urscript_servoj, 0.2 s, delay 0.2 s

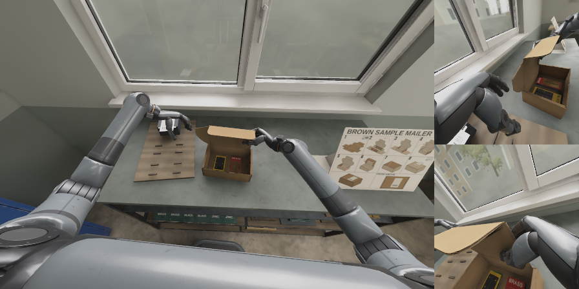R joints 11 38 -24 103 77 -37 30, 578 -86 1009, -7 88 -48, 100 8 0, 7, tips 17 35 122, 25 58 124, 6 59 124, -14 67 121. L joints 24 41 -10 93 80 -78 -13, 579 216 1036, -26 -34 -90, -76 65 -3, 70, tips 17 -3 124, 28 -90 125, 6 -90 125, -16 -91 121. Torso joints 796. Base. Head 5 52. Camera 125 7 1544, 61 5 -79, 9 -100 0
servoj([0.1964, 0.6545, -0.4134, 1.7967, 1.3526, -0.6399, 0.5230]) # right
rq_move(237) # right
set_thumb([0.017, 0.035, 0.122]) # right
set_index([0.025, 0.058, 0.124]) # right
set_middle([0.006, 0.059, 0.124]) # right
set_ring([-0.014, 0.067, 0.121]) # right
servoj([0.4131, 0.7085, -0.1788, 1.6291, 1.3956, -1.3696, -0.2222]) # left
rq_move(69) # left
set_thumb([0.017, -0.003, 0.124]) # left
set_index([0.028, -0.090, 0.125]) # left
set_middle([0.006, -0.090, 0.125]) # left
set_ring([-0.016, -0.091, 0.121]) # left
set_torso([0.796])
set_base([0.000, 0.000, 0.0000])
set_head([0.0885, 0.9070])

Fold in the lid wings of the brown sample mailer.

servoj([0.1965, 0.6541, -0.4133, 1.7945, 1.3556, -0.6407, 0.5191]) # right
rq_move(255) # right
set_thumb([0.016, 0.043, 0.120]) # right
set_index([0.025, 0.052, 0.122]) # right
set_middle([0.006, 0.057, 0.123]) # right
set_ring([-0.014, 0.066, 0.121]) # right
servoj([0.3557, 0.6132, -0.1099, 1.5862, 1.3196, -1.1719, 0.1029]) # left
rq_move(67) # left
set_thumb([0.017, -0.004, 0.124]) # left
set_base([0.000, 0.000, -0.0001])
